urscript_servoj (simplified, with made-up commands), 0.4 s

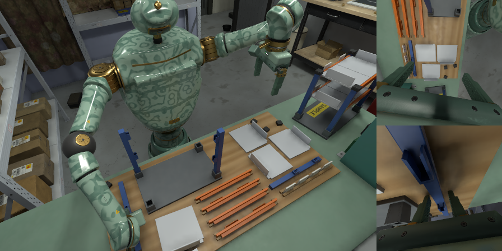R joints 94 31 -125 51 -96 113 -24, 484 -343 30, -57 1 -82, -2 -100 0, 40. L joints 130 48 -87 98 -121 145 -105, 439 250 407, -1 -1 -100, -98 22 1, 110. Torso joints 300. Base. Camera 860 -243 813, -64 29 -71, 45 89 -5
right: servoj([1.6454, 0.5456, -2.1887, 0.8928, -1.6676, 1.9796, -0.4156])
right: rq_move(163)
left: servoj([2.2631, 0.8409, -1.5255, 1.7180, -2.1191, 2.5333, -1.8240])
left: rq_move(0)
set_torso([0.300])
set_base([0.000, 0.000, 0.0000])

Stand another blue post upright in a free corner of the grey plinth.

right: servoj([1.6453, 0.5455, -2.1878, 0.8942, -1.6674, 1.9786, -0.4133])
right: rq_move(255)
